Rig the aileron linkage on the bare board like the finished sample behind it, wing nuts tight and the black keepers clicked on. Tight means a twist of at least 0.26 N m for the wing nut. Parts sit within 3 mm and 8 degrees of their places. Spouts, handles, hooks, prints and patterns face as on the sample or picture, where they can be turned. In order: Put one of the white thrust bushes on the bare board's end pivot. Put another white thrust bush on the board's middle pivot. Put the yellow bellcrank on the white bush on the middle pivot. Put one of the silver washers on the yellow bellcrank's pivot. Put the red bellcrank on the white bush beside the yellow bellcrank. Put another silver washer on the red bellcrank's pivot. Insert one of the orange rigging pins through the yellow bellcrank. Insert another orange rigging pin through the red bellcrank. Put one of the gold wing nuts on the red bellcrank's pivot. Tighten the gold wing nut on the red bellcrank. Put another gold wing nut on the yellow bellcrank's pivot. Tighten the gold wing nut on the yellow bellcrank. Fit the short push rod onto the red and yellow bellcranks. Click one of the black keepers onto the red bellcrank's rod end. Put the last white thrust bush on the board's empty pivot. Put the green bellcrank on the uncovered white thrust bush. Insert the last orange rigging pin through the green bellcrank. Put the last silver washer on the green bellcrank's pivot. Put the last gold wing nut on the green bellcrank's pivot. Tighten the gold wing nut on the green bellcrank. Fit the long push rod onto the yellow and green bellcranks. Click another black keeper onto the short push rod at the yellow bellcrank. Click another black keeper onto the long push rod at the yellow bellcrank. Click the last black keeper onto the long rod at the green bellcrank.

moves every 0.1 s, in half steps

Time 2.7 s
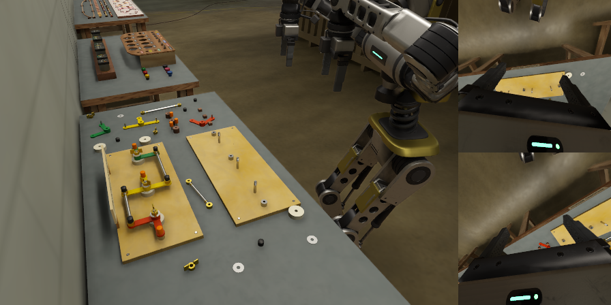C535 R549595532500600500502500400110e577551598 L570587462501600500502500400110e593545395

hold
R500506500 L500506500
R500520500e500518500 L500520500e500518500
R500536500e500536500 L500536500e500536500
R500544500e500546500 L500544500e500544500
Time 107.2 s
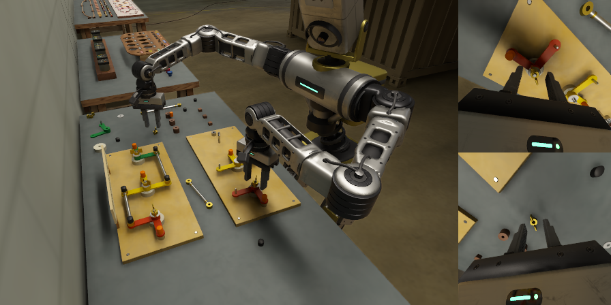C535 R424650509500600500401500512033e477581556 L516647421499600500427499568047e556599361

R503506503500522500500
R503512503500528500500
R503524503500522500500
R502534501502512501500
R502532501
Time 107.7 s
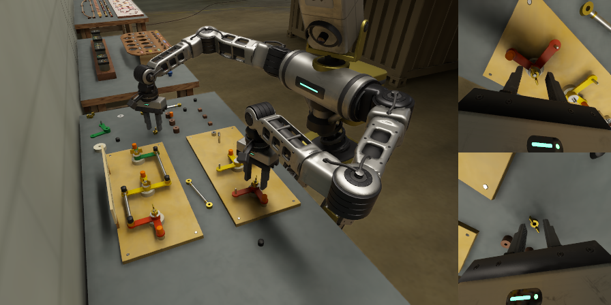C535 R425655510500600500405500530033e477583557 L516646421499600500427499568047e556599361

R500520500
R500510500
hold
R500500500
R500498500498500499474
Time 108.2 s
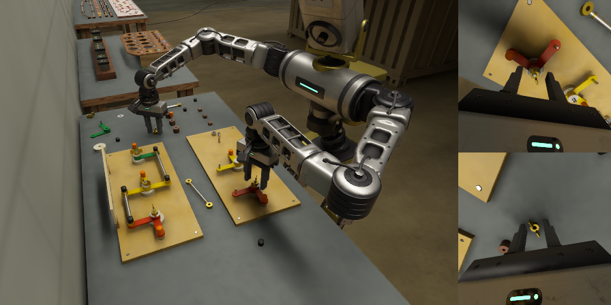C535 R425657510500600500405500530033e477584556 L516647421499600500427499568047e556599361

hold
R500500500
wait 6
R502500501
hold
hold
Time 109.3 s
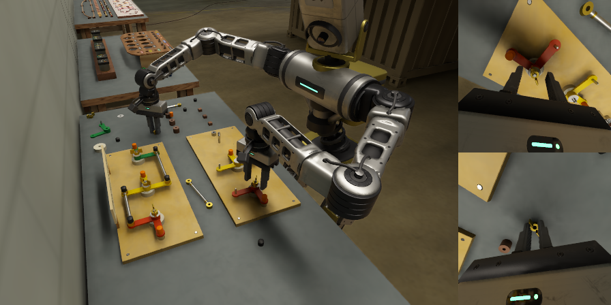C535 R425657510500600500405500530015e477584557 L516647421499600500427499568047e556599361

hold
R500488500 L500486500
R500470500 L501472498
R503444497 L501456496
R509426493 L503452486
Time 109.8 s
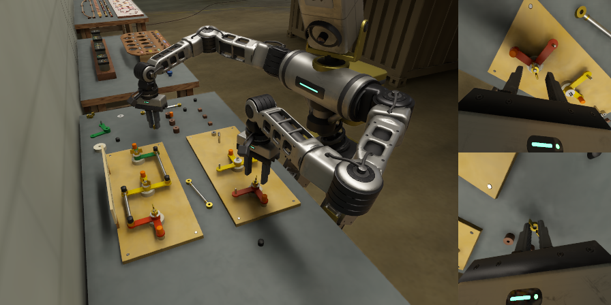C535 R426649510500600499405500530015e478582558 L516640420499600500427499568047e555597361

R526428480e510474508 L506466464500498500500
R547446464 L511486438499496497500
R567470448502498501500 L514496412501494498500
R582490438 L516498395500492500500
R588498432 L520500390500492500500
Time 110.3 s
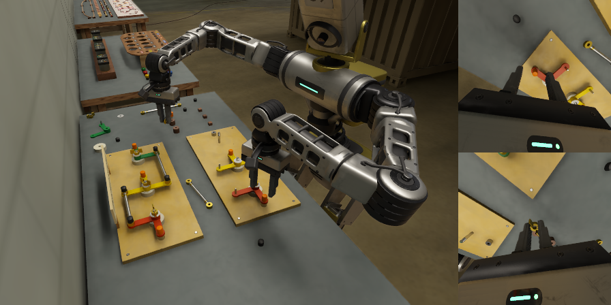C535 R442639497499600500404499529015e480578559 L520636399500600500424500564047e570595353

R590500432 L520502390498494499500
R590500432e488482474 L519508394498494499500
R588500432e485476465 L515510404500494500500
R588500432e482476455 L512512426500494500500
R588502432498498499500 L509514452
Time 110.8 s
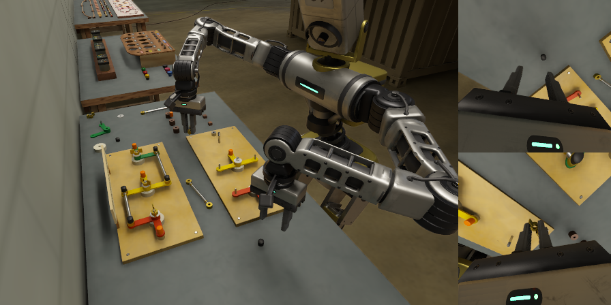C535 R466639479499600500404499529015e476573551 L524639375500600501420500560047e589595348

R588500432 L504510478
R590500432
R590500432e483472417
R588500432e488472409
R586498433e494474404
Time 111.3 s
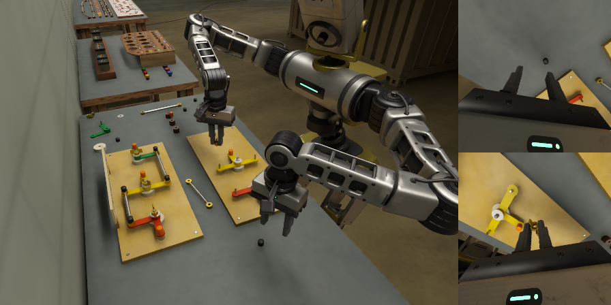C535 R489639461499600500404499528015e471566531 L524640374500600500420500560047e590595348

R584502437501498498500
R570506446
R553512459
R530514477
R512512491
